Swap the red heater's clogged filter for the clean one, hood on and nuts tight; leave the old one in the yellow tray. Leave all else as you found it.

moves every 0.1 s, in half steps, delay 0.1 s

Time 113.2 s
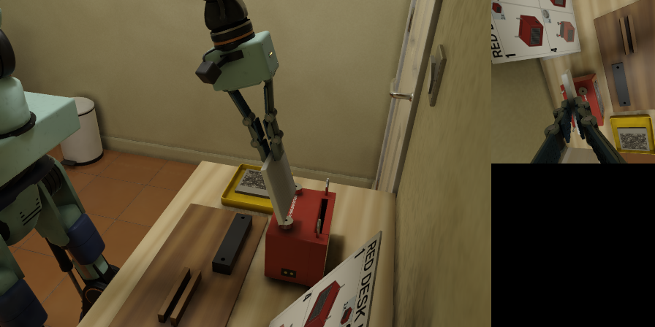C532 R512591408529595490409530527009e410486427

R585506537509500527500
R577504532507500523500
R566508527507500519500
R556516523507500516500
R546526517505500515500
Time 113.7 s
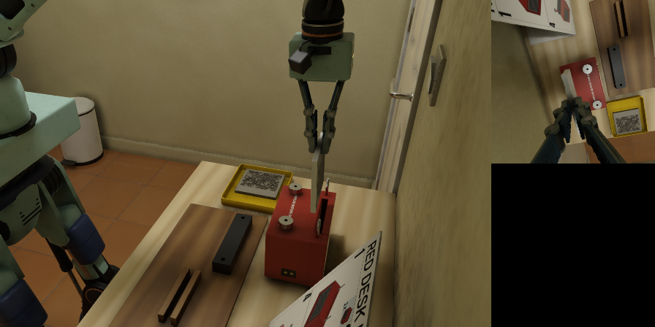C532 R534594418503600499404503528009e445517426

R525540509
R508548503
R501538498
R501526498
R500514500
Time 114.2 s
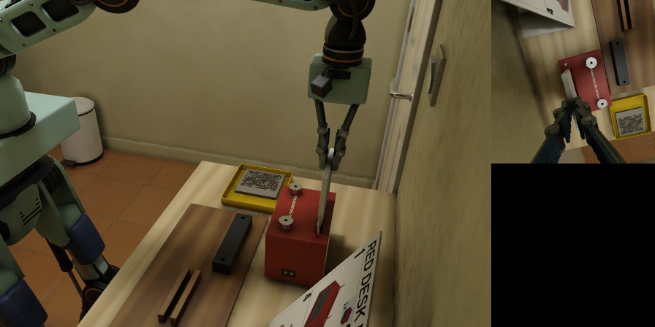C532 R538604419500600500404500528009e451527427

hold
hold
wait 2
R500500500
R500502500
R500506500
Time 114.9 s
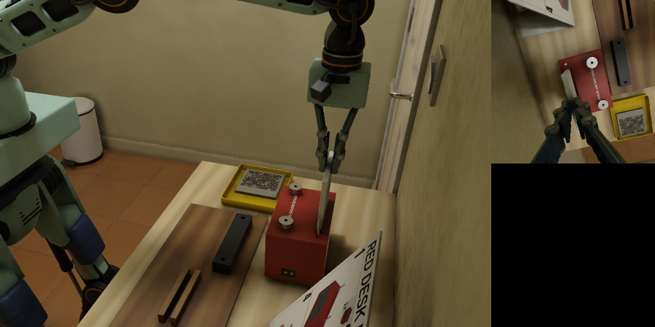C532 R538605419500600500404500528009e451527427

R500510500
R500512500
R500510500
R500510500
R500510500
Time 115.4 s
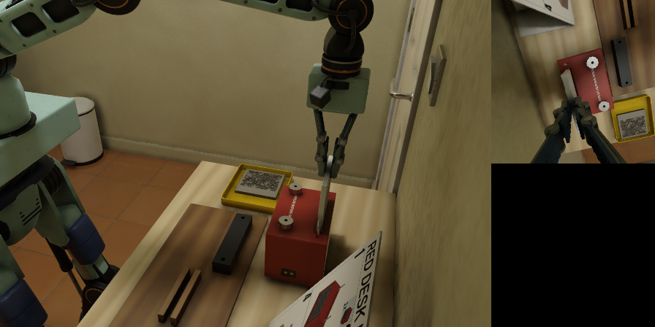C532 R538607419500600500404500528009e451527427

hold
hold
R500504500
R500522500
R500544500
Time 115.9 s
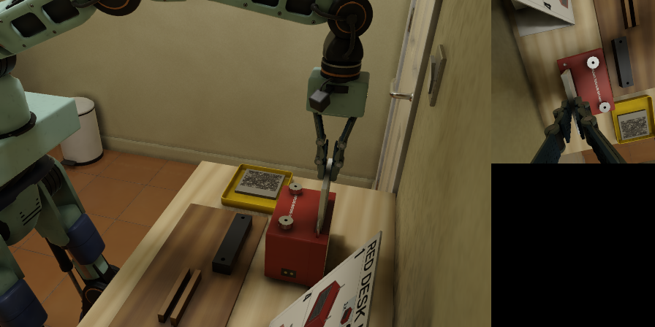C532 R538609419500600500404500528009e451527427

R500560500
R500564500
R500556500
R501548498
R501534498
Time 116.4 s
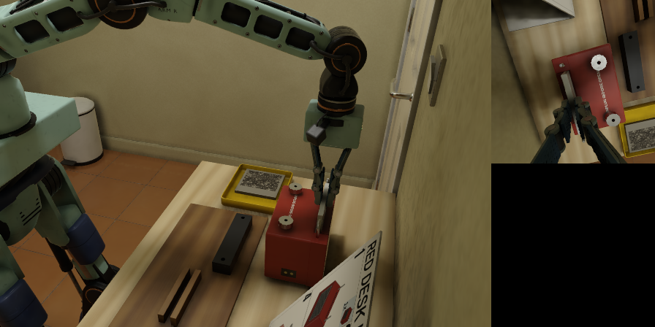C532 R538626419500600500404500528009e453533425

R500524500
R500512500
hold
hold
R500500500500502500521
hold
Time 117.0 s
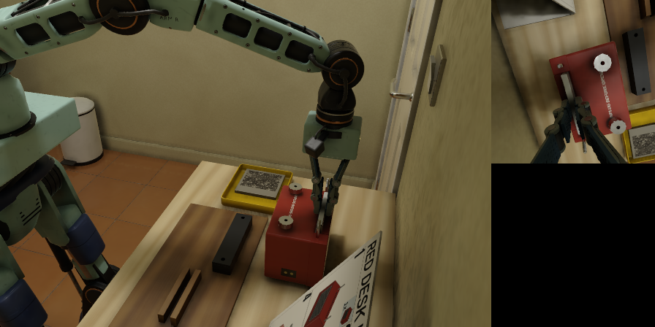C532 R538629419500600500404500528009e453534425

hold
hold
hold
hold
R502488501
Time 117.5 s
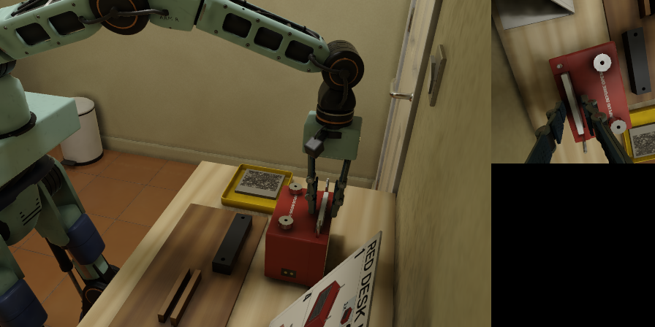C532 R538629419500600500404500529030e453534425

R502464501
R492440502500500500530
R475428503
R449440506
R419470513
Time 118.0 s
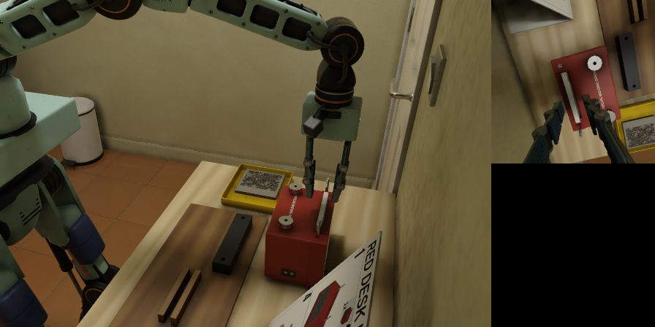C532 R534616419501600500404501529049e447521425

R399494514
R393498516
R393506516
R395518517
R409540514
